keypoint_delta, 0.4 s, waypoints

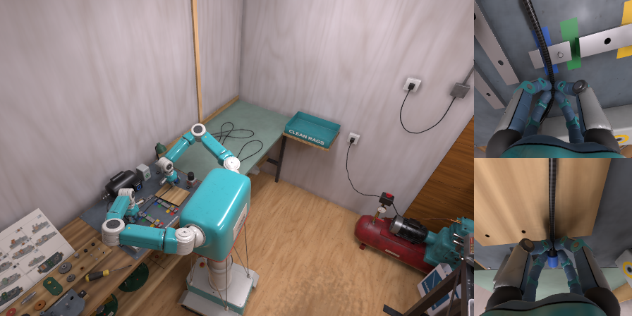R -370 1326 1263, 11 97 19, -21 -17 96, 14, tips 0 -10 122, 11 0 122, 0 17 124, -18 0 124. L -557 1343 979, 0 100 -1, 100 0 -4, 10, tips 0 12 122, 11 0 123, 0 -11 122, -11 0 122. Base. Camera 2226, 2 65 76, 100 -4 0

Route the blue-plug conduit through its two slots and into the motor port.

R500505500497498513503503486t500521486i470500477m500463474r537500473 L499507500491499501510499500t500492496i486500492m500514492r514500493 B500500500
